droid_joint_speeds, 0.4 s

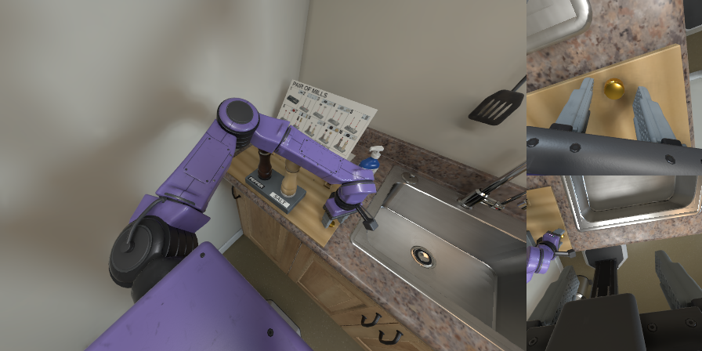R joints 142 0 18 26 58 -159 79, 553 -199 487, 0 0 -100, 0 -100 0, 94. L joints 108 22 61 98 83 79 -76, 482 56 42, 0 0 -100, -85 53 0, 48. Torso joints 804. Base. Head 41 49. Camera 109 51 604, 50 43 -75, 66 -75 0

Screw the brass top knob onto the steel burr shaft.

[0.00, 0.00, 0.00, 0.00, 0.00, 0.00, 0.00, 0.00, -0.04, -0.01, -0.02, -0.01, -0.02, -0.04, 0.02, 0.48, 0.000, 0.000, 0.000, 0.000, 0.00, 0.00]
